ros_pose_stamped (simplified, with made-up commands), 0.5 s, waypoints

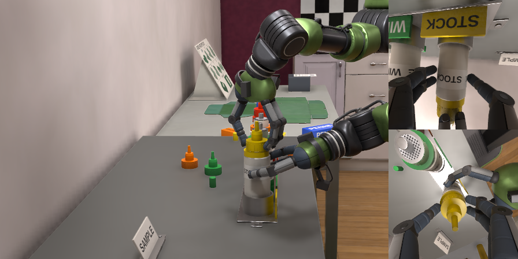R 445 116 162, -3 1 -100, -88 47 3, 44, tips 0 -31 145, 12 31 147, -12 30 147. L 437 122 102, 89 -24 -37, 26 96 0, 57, tips 0 35 146, 12 -39 146, -12 -39 146. Base. Camera 394 1327 483, 15 -96 -23, -99 -14 -3
right_pose: {position: {x: 0.4447, y: 0.1160, z: 0.1621}, orientation: {x: 0.516, y: -0.856, z: -0.013, w: 0.010}}
right_gripper: {position: 0.0442}
right_thumb: {thumb_x: 0.0000, thumb_y: -0.0309, thumb_z: 0.1447}
right_index: {index_x: 0.0115, index_y: 0.0306, index_z: 0.1466}
right_middle: {middle_x: -0.0115, middle_y: 0.0301, middle_z: 0.1467}
left_pose: {position: {x: 0.4366, y: 0.1221, z: 0.1016}, orientation: {x: 0.110, y: 0.822, z: -0.074, w: 0.554}}
left_gripper: {position: 0.0568}
left_thumb: {thumb_x: 0.0000, thumb_y: 0.0349, thumb_z: 0.1458}
left_index: {index_x: 0.0115, index_y: -0.0386, index_z: 0.1463}
left_middle: {middle_x: -0.0115, middle_y: -0.0394, middle_z: 0.1463}
base: {forward: 0.0000, left: 0.0000, turn_left: 0.000}

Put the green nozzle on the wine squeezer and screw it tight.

right_pose: {position: {x: 0.4521, y: 0.1000, z: 0.2398}, orientation: {x: 0.501, y: -0.865, z: -0.013, w: 0.009}}
right_gripper: {position: 0.0555}
right_thumb: {thumb_x: 0.0000, thumb_y: -0.0365, thumb_z: 0.1458}
right_index: {index_x: 0.0115, index_y: 0.0356, index_z: 0.1466}
right_middle: {middle_x: -0.0115, middle_y: 0.0361, middle_z: 0.1467}
left_pose: {position: {x: 0.3890, y: 0.1139, z: 0.1211}, orientation: {x: 0.110, y: 0.825, z: -0.073, w: 0.549}}
left_gripper: {position: 0.0699}
left_thumb: {thumb_x: 0.0000, thumb_y: 0.0437, thumb_z: 0.1458}
left_index: {index_x: 0.0115, index_y: -0.0427, index_z: 0.1463}
left_middle: {middle_x: -0.0115, middle_y: -0.0434, middle_z: 0.1463}
base: {forward: -0.0001, left: 0.0002, turn_left: 0.000}
